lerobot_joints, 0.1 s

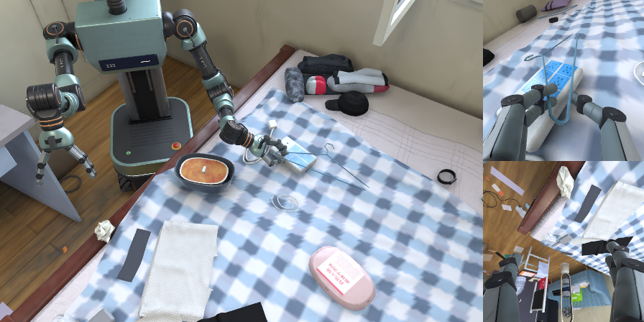R joints 78 -8 60 -6 -109 -86, 737 -169 351, 50 0 -87, 0 100 0, 126, tips 0 -75 146, 12 74 147, -12 74 147. L joints 15 20 94 -36 -87 140, 547 544 48, 25 82 -51, 88 -42 -24, 15, tips 0 15 143, 12 -17 145, -12 -17 145. Torso joints 326. Camera 1536 213 1309, -62 10 -78, 18 98 -1
{"right_j1.pos": 78.2, "right_j2.pos": -7.8, "right_j3.pos": 60.2, "right_j4.pos": -5.5, "right_j5.pos": -108.6, "right_j6.pos": -85.8, "right_grip.pos": 100, "right_thumb_x.pos": 0.0, "right_thumb_y.pos": -74.9, "right_thumb_z.pos": 145.6, "right_index_x.pos": 11.5, "right_index_y.pos": 73.6, "right_index_z.pos": 146.7, "right_middle_x.pos": -11.5, "right_middle_y.pos": 73.6, "right_middle_z.pos": 146.7, "left_j1.pos": 15.2, "left_j2.pos": 20.1, "left_j3.pos": 94.0, "left_j4.pos": -35.7, "left_j5.pos": -86.7, "left_j6.pos": 139.7, "left_grip.pos": 12, "left_thumb_x.pos": 0.0, "left_thumb_y.pos": 15.4, "left_thumb_z.pos": 143.3, "left_index_x.pos": 11.5, "left_index_y.pos": -17.0, "left_index_z.pos": 144.8, "left_middle_x.pos": -11.5, "left_middle_y.pos": -16.9, "left_middle_z.pos": 145.0, "t1.pos": 326.2}

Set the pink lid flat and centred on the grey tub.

{"right_j1.pos": 78.2, "right_j2.pos": -7.8, "right_j3.pos": 60.2, "right_j4.pos": -5.5, "right_j5.pos": -108.6, "right_j6.pos": -85.8, "right_grip.pos": 100, "right_thumb_x.pos": 0.0, "right_thumb_y.pos": -74.9, "right_thumb_z.pos": 145.6, "right_index_x.pos": 11.5, "right_index_y.pos": 73.6, "right_index_z.pos": 146.8, "right_middle_x.pos": -11.5, "right_middle_y.pos": 73.6, "right_middle_z.pos": 146.8, "left_j1.pos": 15.2, "left_j2.pos": 20.1, "left_j3.pos": 94.0, "left_j4.pos": -35.7, "left_j5.pos": -86.7, "left_j6.pos": 139.7, "left_grip.pos": 15, "left_thumb_x.pos": 0.0, "left_thumb_y.pos": 18.4, "left_thumb_z.pos": 144.3, "left_index_x.pos": 11.5, "left_index_y.pos": -19.0, "left_index_z.pos": 145.8, "left_middle_x.pos": -11.5, "left_middle_y.pos": -18.9, "left_middle_z.pos": 146.0, "t1.pos": 326.3}
